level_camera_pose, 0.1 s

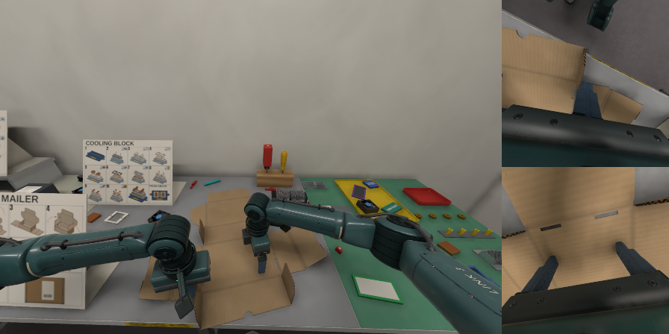R 20 530 340, 0 100 0, 23 0 -97, 100. L -147 471 202, 0 100 1, -98 0 -21, 0. Base. Camera 545, 0 50 87, 100 0 0
R505633335500600500523500403100 L463618301500600501402500479000 B500500500

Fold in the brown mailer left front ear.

R505637335501600500523500403100 L470621303500600501402500479000
